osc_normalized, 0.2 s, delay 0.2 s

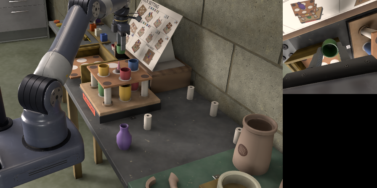R 573 381 163, 0 0 -100, -15 -99 0, 41. Base. Camera -187 -949 760, 48 72 -49, 84 -54 3

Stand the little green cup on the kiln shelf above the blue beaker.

[-0.150, -0.177, 0.142, 0.000, 0.000, 0.000, 0.31, 0.000, 0.000, 0.000]
